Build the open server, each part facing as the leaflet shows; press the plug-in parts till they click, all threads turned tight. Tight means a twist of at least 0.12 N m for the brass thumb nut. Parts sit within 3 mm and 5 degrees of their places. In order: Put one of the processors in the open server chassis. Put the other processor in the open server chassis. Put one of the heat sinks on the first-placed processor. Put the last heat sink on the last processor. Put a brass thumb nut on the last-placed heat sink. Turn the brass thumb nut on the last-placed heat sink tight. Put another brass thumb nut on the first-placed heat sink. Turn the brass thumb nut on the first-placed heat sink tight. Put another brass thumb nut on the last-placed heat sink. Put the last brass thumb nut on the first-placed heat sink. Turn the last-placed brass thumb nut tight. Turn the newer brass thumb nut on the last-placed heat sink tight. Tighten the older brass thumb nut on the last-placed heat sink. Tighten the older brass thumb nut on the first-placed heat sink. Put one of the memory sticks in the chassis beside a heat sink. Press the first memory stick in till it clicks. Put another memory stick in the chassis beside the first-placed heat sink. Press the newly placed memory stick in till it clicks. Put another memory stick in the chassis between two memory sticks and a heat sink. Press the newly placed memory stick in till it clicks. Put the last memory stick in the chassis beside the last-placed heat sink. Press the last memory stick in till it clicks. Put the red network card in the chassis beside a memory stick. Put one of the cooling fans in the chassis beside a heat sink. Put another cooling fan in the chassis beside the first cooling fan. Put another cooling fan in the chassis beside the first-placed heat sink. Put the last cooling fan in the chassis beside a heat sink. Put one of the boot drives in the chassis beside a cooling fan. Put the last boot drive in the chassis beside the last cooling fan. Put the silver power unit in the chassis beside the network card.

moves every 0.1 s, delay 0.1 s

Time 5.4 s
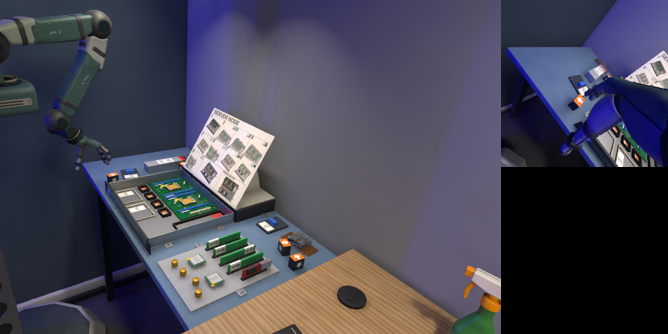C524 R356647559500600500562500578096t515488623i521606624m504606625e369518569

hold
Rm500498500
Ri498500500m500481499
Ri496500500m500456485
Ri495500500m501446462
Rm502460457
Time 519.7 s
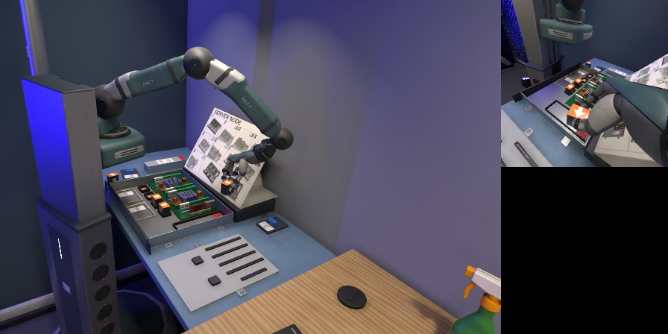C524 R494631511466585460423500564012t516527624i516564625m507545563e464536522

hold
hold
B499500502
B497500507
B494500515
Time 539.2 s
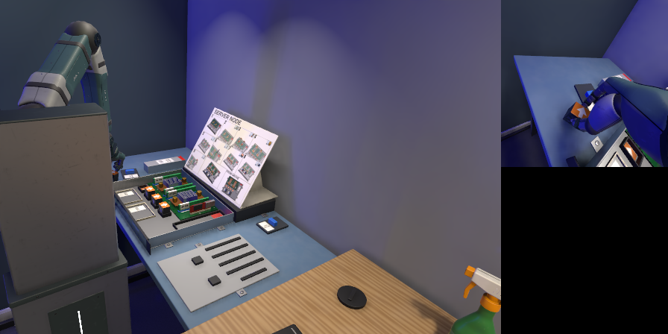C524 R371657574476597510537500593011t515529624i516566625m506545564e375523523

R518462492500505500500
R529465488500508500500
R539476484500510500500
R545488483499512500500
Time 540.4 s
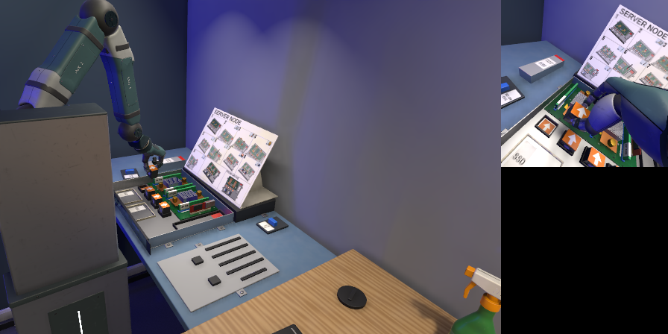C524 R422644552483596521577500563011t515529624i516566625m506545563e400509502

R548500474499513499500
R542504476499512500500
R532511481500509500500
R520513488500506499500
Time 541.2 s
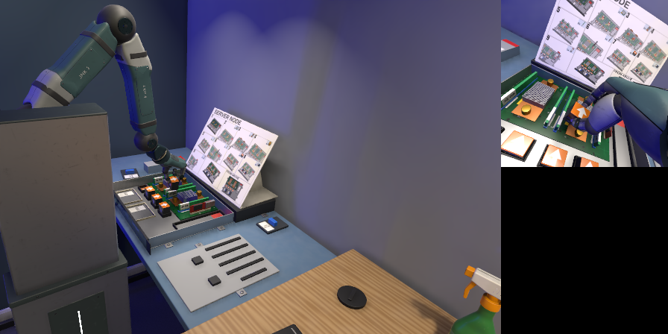C524 R441648541488597523588500548011t515529624i516566625m506545563e411512498

hold
hold
hold
B503500504
B511500515
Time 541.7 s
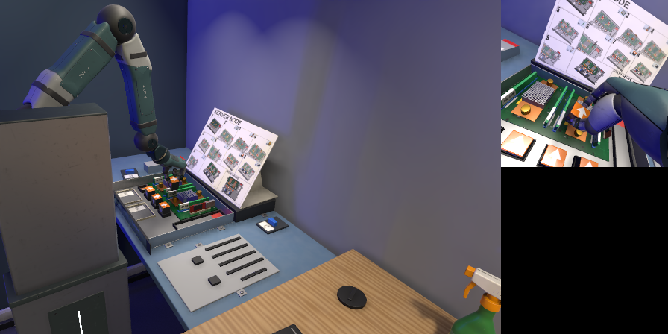C524 R441648541488597523588500548011t515529624i516566625m506545563e411512499

B523501532
R498500502 B535502549
B544502560
R498500501 B548503565
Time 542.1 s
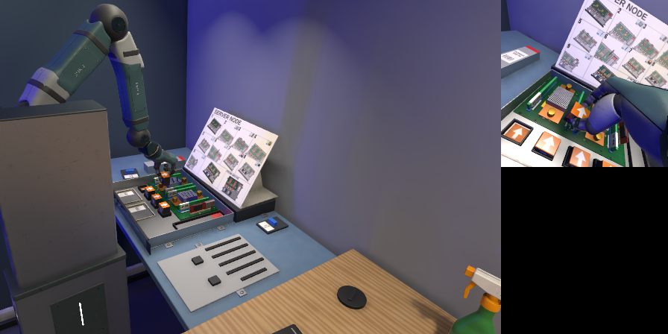C524 R422648556485596522582500557011t515529624i516566625m506545563e394512512

R499500500500500500500 B549503568
B548503565
B543502557
B534502547
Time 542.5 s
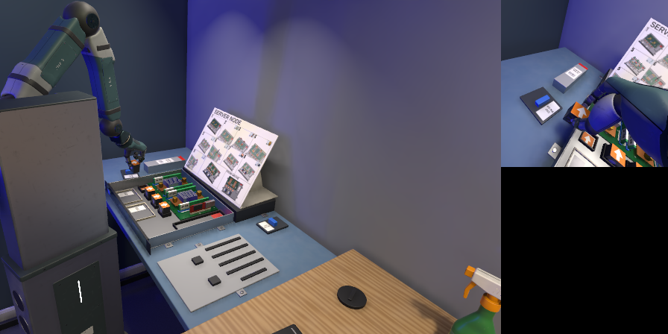C524 R381648579481597518568500573011t515529624i516566625m506545563e367512528

B523501532
R502499499 B511501514
R502499499 B505500495
B508500478
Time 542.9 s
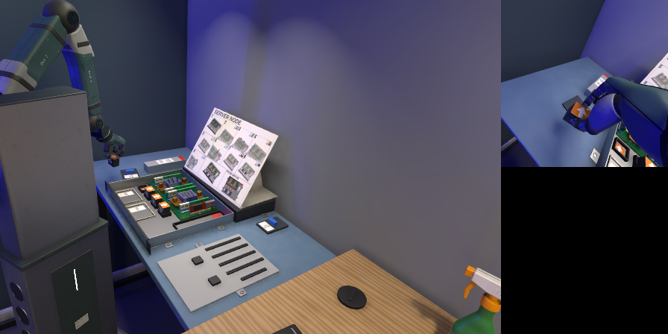C524 R369648583480597516563500577011t515529624i516566625m506545563e358512532

R500500500 B515500461
B521499446
R500500501 B525499436
B527499432
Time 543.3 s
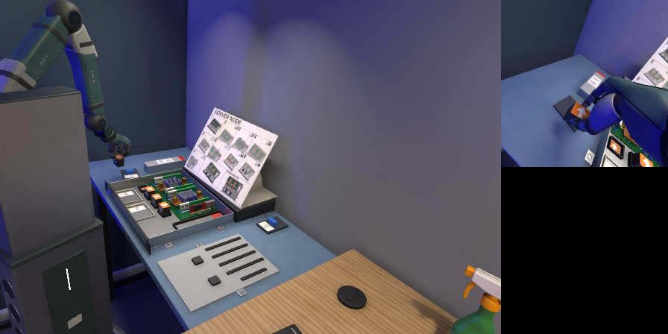C524 R377648583482597519573500569011t515529624i516566625m506545563e360512535

B527499433
B524499438
B519499450
R501500499 B512500467
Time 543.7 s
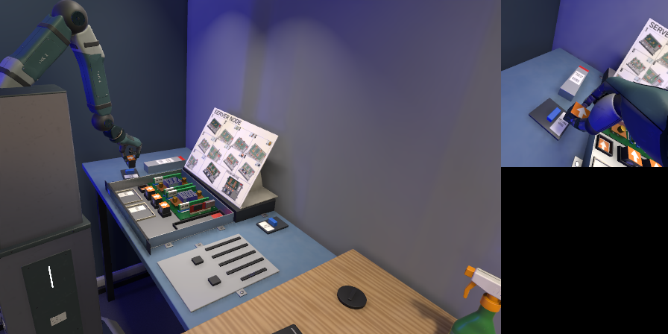C524 R389648583486597522584500554011t515529624i516566625m506545563e363512538

Rt504523492 B506500485
R499500499
hold
hold
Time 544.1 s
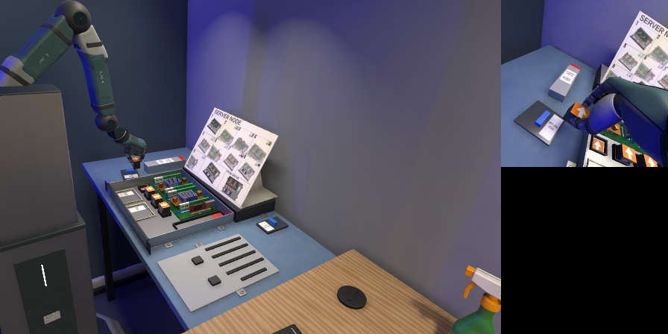C524 R392648582487597522586500550011t517529624i516566625m506545563e364512538

hold
hold
hold
R505492493498499499500
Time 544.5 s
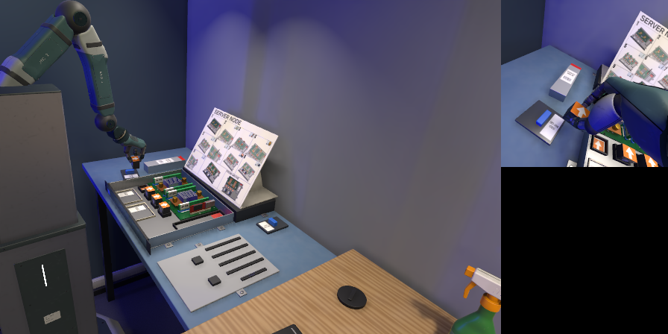C524 R392648582487597522586500550011t517529624i516566625m506545563e364512538

R511486485496498497500
R519490474493497495500
R526500466491497494500
R526515466491497494500
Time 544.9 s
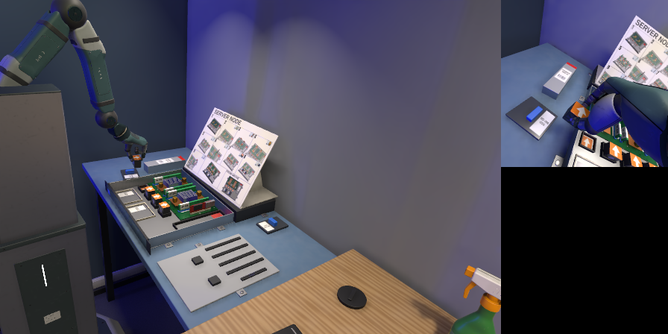C524 R397645574491599514585500553011t517529624i516566625m506545563e365509531

R521528471492497495500t501523492i503476491
R513533482495498497500
R506531491497499498500
R502519495
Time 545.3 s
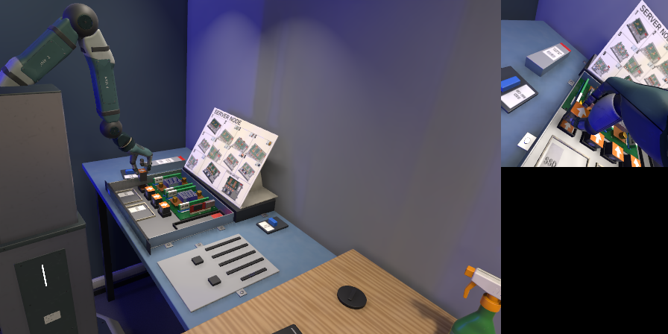C524 R404656563496600505583500556011t517529624i515566625m506545563e376518534

R501506498
hold
hold
hold
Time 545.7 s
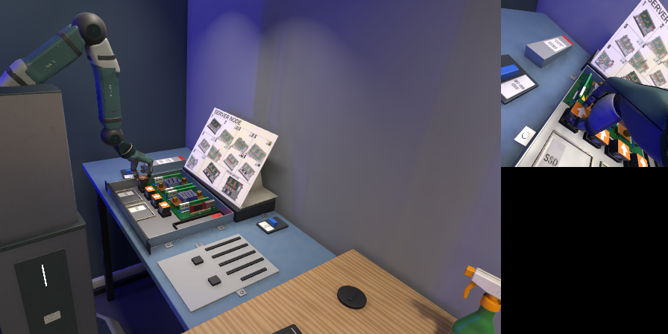C524 R405659562497600504583500556011t517529624i515566625m506545563e377520534

Rt500523492
hold
hold
hold
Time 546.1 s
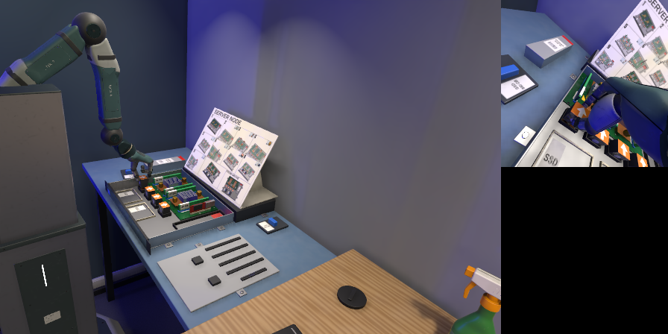C524 R405659562497600504583500556011t516529624i515566625m506545563e377520534

R500500500498496498500
R500501500496492496500
R500502500497494497500
R500502500
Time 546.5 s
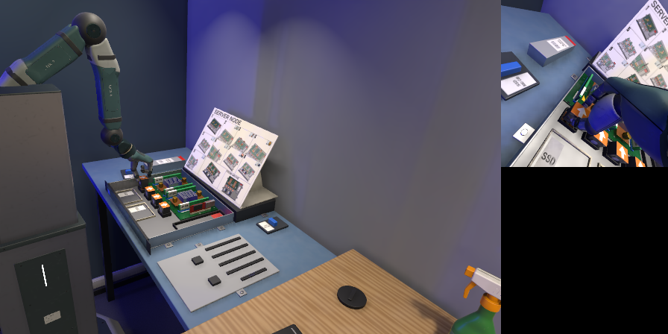C524 R405660562500600500578500562011t516529624i515566625m506545563e377520535

R500503500
R500505499
R501506499
R501505498500500499500
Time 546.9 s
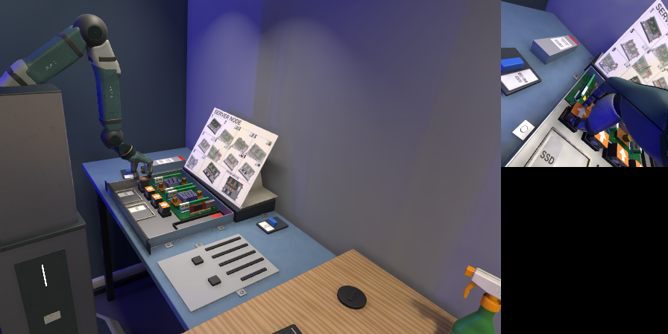C524 R405661562501600500578499562011t516529624i515566625m506545563e378522536

R501504498
hold
Rt499523492
hold
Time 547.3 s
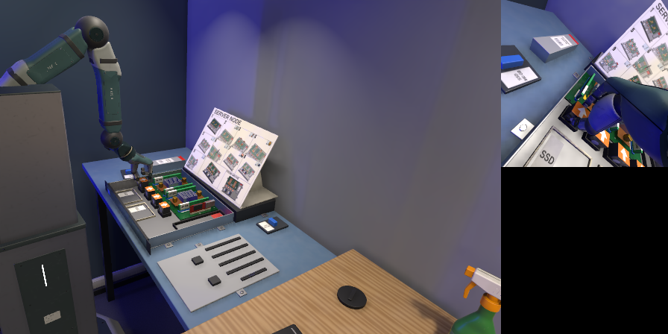C524 R405662562501600500578499562011t516529624i515566625m506545563e378522536

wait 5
R500507499
R499511498
R499513498
R498514498
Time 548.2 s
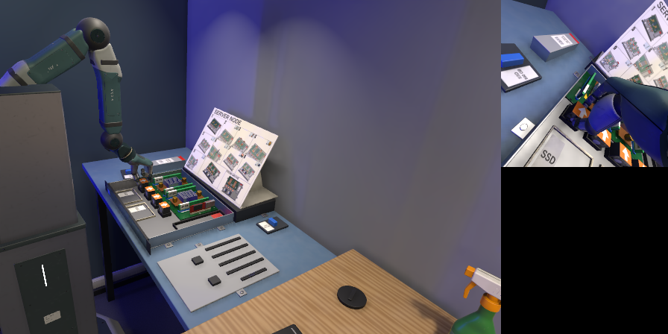C524 R405663562502600501578498562011t515529624i515566625m506545563e380524536

R498514499499500501500t502523492
hold
hold
R499509499
